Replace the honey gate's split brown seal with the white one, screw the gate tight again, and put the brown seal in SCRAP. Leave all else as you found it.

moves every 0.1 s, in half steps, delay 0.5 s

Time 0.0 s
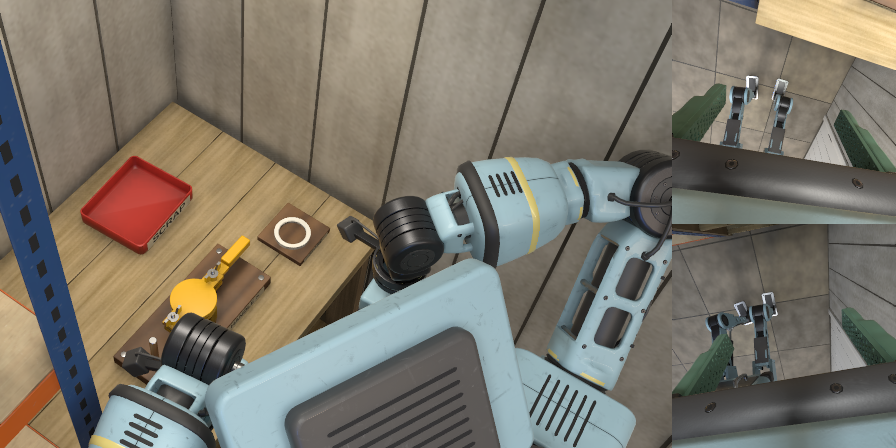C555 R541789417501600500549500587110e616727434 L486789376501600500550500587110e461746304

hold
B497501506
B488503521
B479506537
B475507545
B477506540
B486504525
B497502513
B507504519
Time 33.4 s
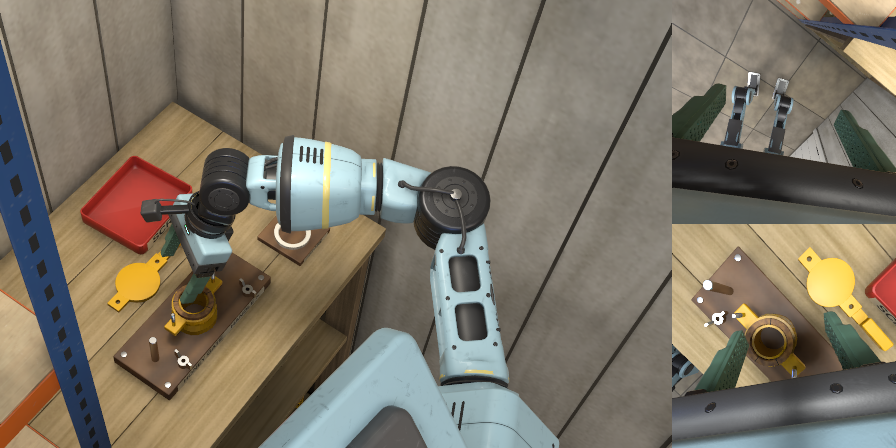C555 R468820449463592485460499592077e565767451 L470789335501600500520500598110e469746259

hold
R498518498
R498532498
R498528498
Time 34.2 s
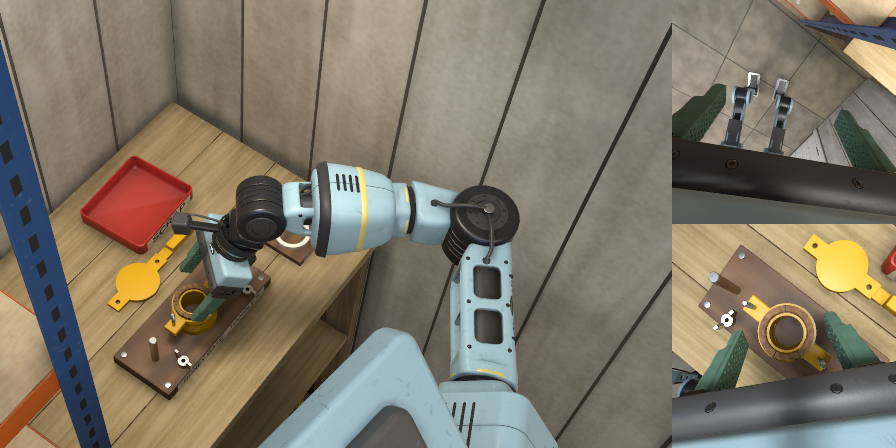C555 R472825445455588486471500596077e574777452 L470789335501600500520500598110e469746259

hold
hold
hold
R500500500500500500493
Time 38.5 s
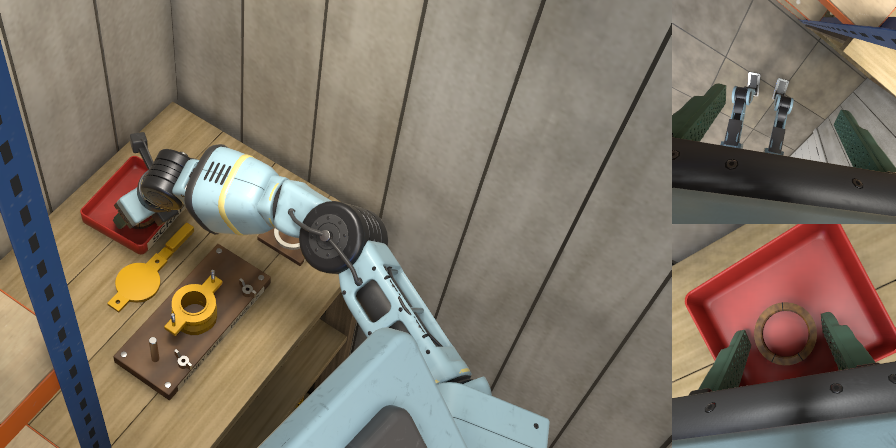C555 R444842496467588534572500570072e526771440 L470789335501600500520500598110e469746259

R611502485492446477500
R613504486494448477500
R616506488496448474500
R616508488497446474500
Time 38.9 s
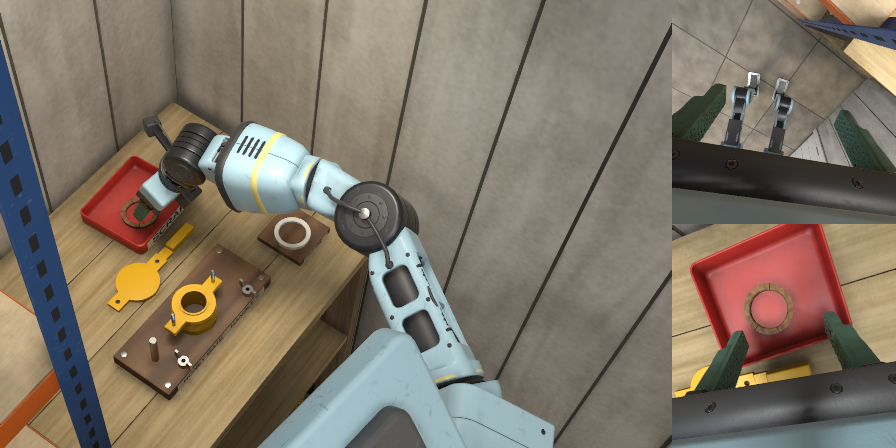C555 R455833494468592522556500583077e539766446 L470789335501600500520500598110e469746259

R612510489500448476500
R600514493500454478500
R581518496501462482500
R552514497502476487500
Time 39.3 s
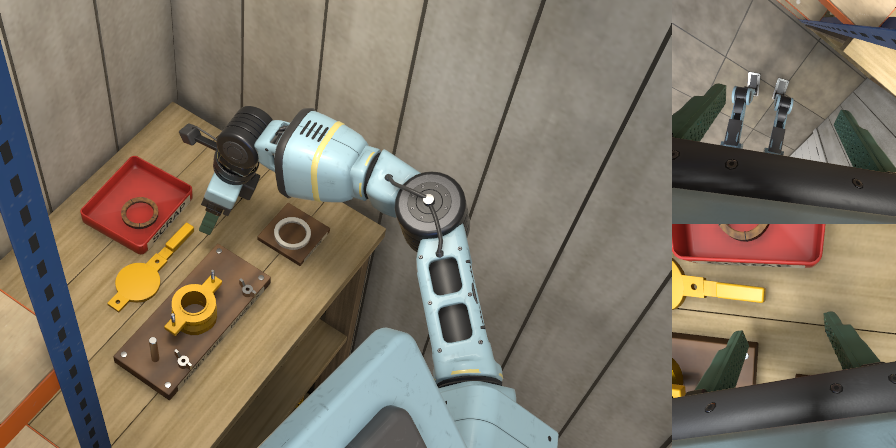C555 R479833491478597505519499598077e558769451 L470789335501600500520500598110e469746259

R522506498503490493500
hold
R500500500500500498500
hold
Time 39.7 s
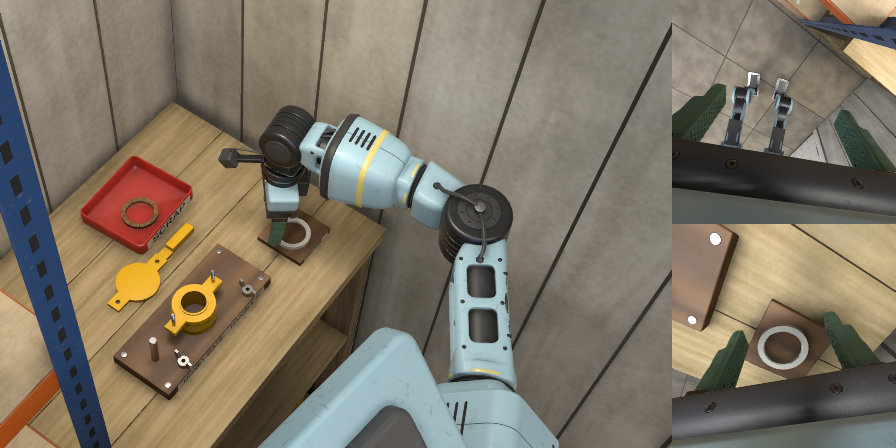C555 R503835489494600499481500598077e574778452 L470789335501600500520500598110e469746259

hold
hold
R500512498
R499522494
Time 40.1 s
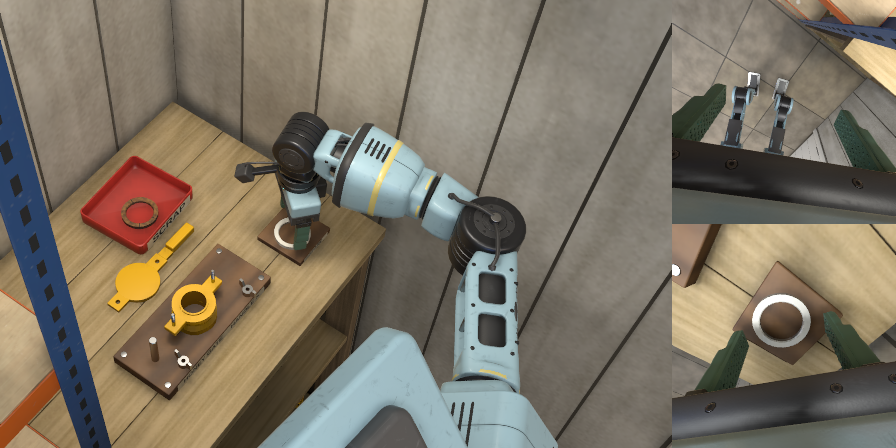C555 R509837489499600500470500596077e578783452 L470789335501600500520500598110e469746259

R499522496
R500514498
R500510500
R500510500
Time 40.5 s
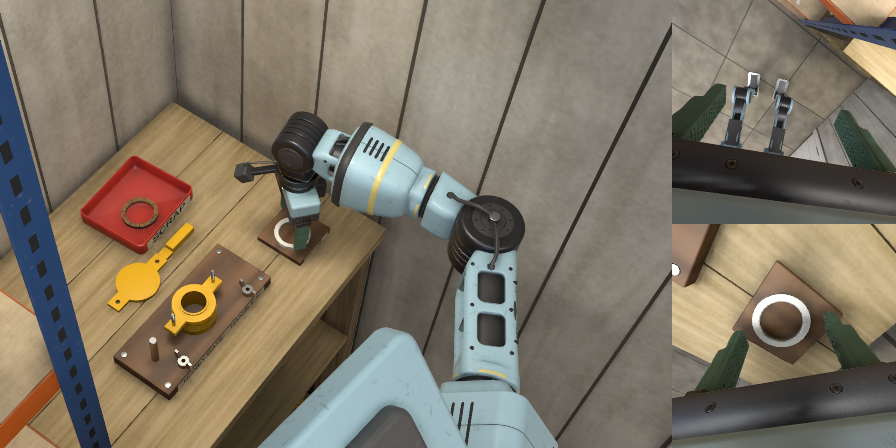C555 R510837489500600500471500596077e577783452 L470789335501600500520500598110e469746259

hold
hold
R500500500500500500478
hold
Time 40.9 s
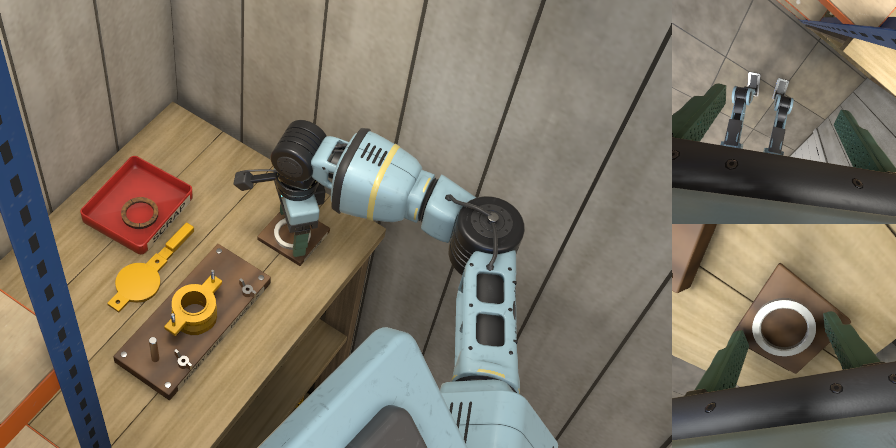C555 R509841488500600500471500596077e578783452 L470789335501600500520500598110e469746259

hold
hold
hold
hold
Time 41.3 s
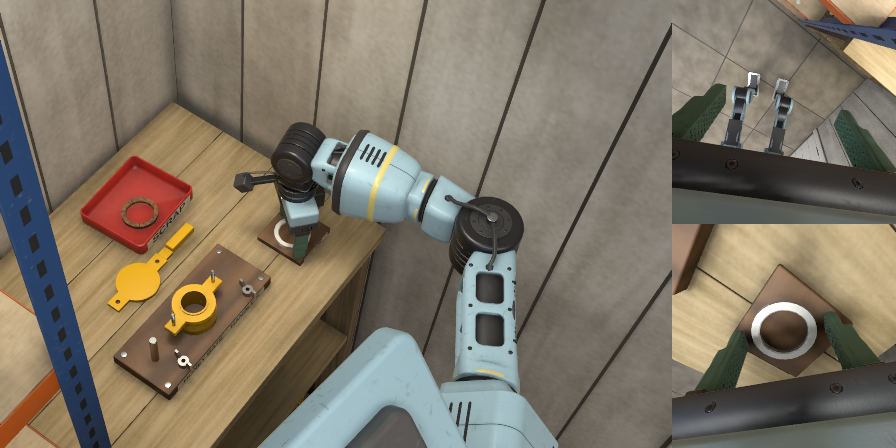C555 R509842488500600500471500596076e577784452 L470789335501600500520500598110e469746259

R500494500500500500490
R497484496
R482466477
R462448456
R452440444
R447442438
R446446436
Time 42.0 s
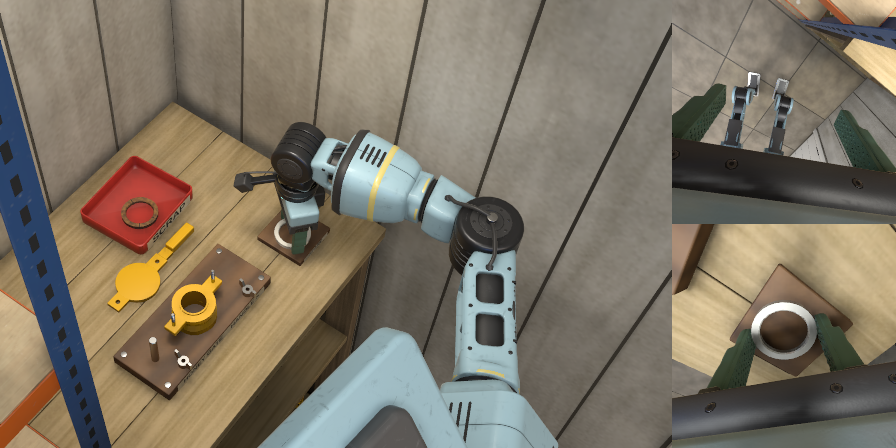C555 R509842488500600500471500596061e578784452 L470789335501600500520500598110e469746259

R444450437
R444456435
R442466433
R439482429e449462489
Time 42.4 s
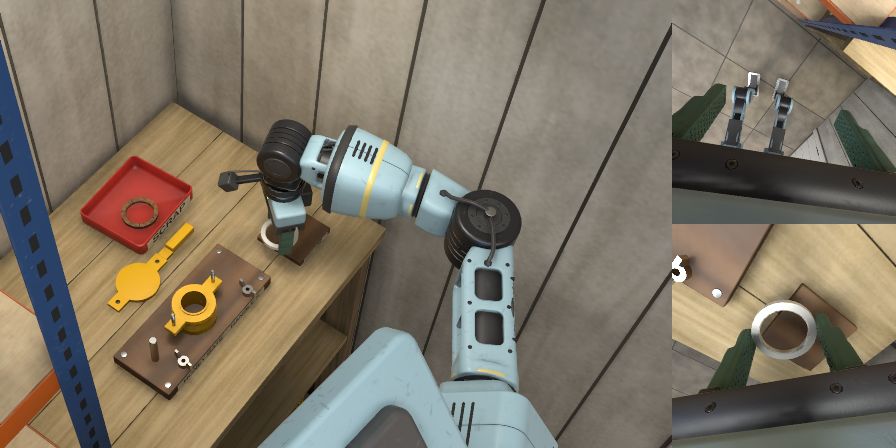C555 R503832480500600500471500596061e575779452 L470789335501600500520500598110e469746259

R436498426
R439512429
R445518439
R467532463
